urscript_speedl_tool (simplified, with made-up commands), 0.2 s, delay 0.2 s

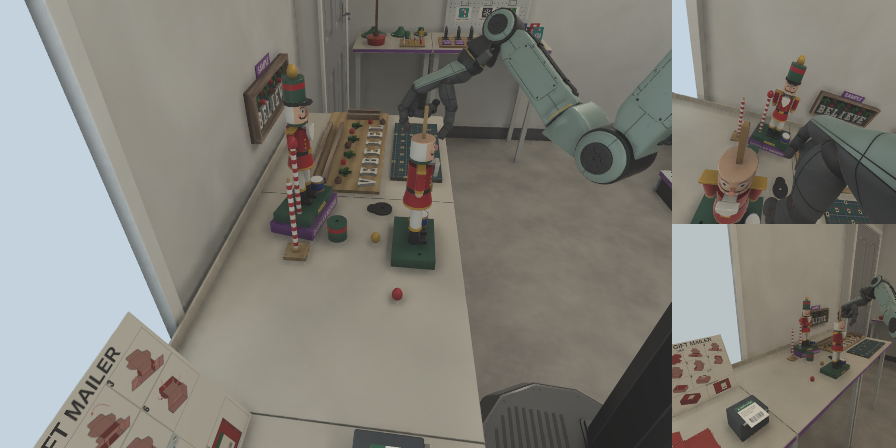R 196 435 934, -14 96 -23, -89 -2 46, 43, tips 20 12 146, 20 97 144, 8 53 90, -13 48 80. Base. Camera 739, -2 61 80, 100 3 0

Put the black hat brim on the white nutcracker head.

speedl(in_tool([-0.063, 0.091, 0.040, 0.14, -0.26, -0.63]), a=5)
rq_move(159)
set_thumb([0.000, -0.014, -0.008])
set_index([0.000, 0.015, 0.003])
set_middle([0.000, -0.005, 0.001])
set_ring([0.000, 0.000, 0.000])
set_base([0.000, 0.000, 0.00])
